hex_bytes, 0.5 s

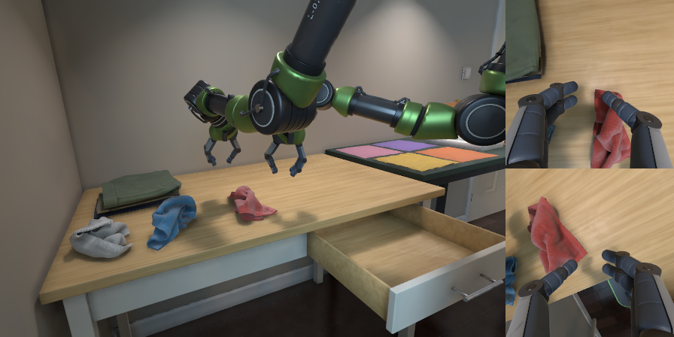R 83 224 807, -10 96 24, 99 10 2, 36, tips 0 -27 146, 12 26 147, -12 26 147. L -117 216 938, -17 90 39, 97 8 24, 36, tips 0 27 145, 12 -26 146, -12 -26 147. Base. Camera 1184, -1 26 97, 100 5 0

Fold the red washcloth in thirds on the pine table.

80C7DA8257F77F97FFB7580080080080080080080080080080B7E182E7F97F77FEB70800800800800800800800800800803803801
